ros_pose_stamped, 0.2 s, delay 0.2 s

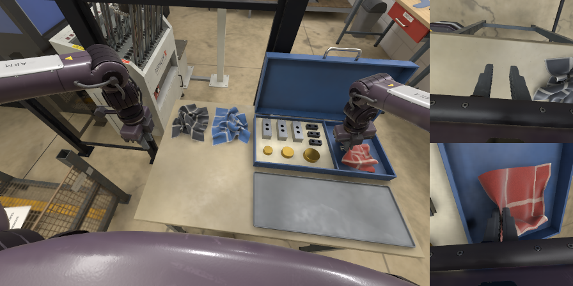R 570 -466 60, 0 -38 -93, 0 -93 38, 3. L 445 282 141, 0 0 -100, 100 -1 0, 24. Base. Head 7 56. Camera 128 9 647, 56 7 -83, 12 -99 0
right_pose: {position: {x: 0.5698, y: -0.4659, z: 0.0596}, orientation: {x: 0.981, y: 0.000, z: 0.000, w: 0.193}}
right_gripper: {position: 0.0031}
left_pose: {position: {x: 0.4450, y: 0.2823, z: 0.1412}, orientation: {x: -0.709, y: -0.705, z: 0.001, w: 0.002}}
left_gripper: {position: 0.0244}
base: {forward: 0.0000, left: 0.0000, turn_left: 0.000}
head: {pan: 0.121, tilt: 0.969}

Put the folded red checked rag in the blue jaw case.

right_pose: {position: {x: 0.5698, y: -0.4631, z: 0.0387}, orientation: {x: 0.984, y: -0.001, z: 0.002, w: 0.177}}
right_gripper: {position: 0.0014}
left_pose: {position: {x: 0.4451, y: 0.2822, z: 0.1412}, orientation: {x: -0.709, y: -0.705, z: 0.001, w: 0.002}}
base: {forward: 0.0000, left: 0.0001, turn_left: 0.001}
